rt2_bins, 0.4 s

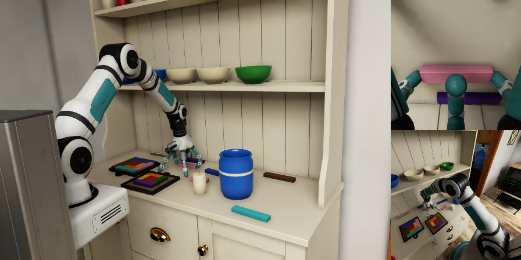R 703 21 17, 14 -2 -99, 85 51 11, 117, tips 0 -119 127, 111 -37 130, 35 48 147, 13 -17 93, -54 -19 146. Base. Camera -454 -653 489, 86 46 -23, 45 -89 -6

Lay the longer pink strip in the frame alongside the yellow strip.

0 104 140 153 130 128 179 89 128 128 128 128 128 128 128 128 128 128 128 128 128 128 128 128 128 128
